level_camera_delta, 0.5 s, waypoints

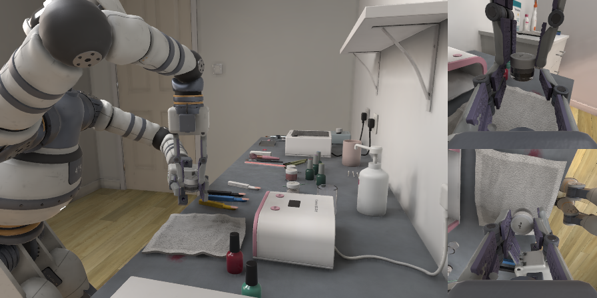R -75 201 700, 0 100 0, -100 0 0, 32. L -79 242 708, 23 0 -97, -97 -10 -23, 50. Camera 1096, 0 21 98, 100 2 0

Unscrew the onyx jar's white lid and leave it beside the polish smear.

R500500500500500500490 L500500500500500500460
